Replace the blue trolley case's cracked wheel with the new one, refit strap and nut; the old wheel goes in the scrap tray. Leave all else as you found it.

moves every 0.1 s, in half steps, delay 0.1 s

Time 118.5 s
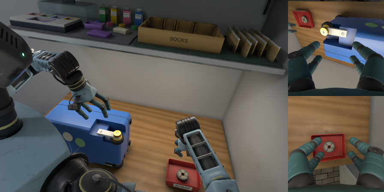C533 R563650378529590531595477477058t519462631i519537631m481537631r481463631e552597284 L465611386536592513408534519069t519543631i519457631m481458631r481542631e388583425

done
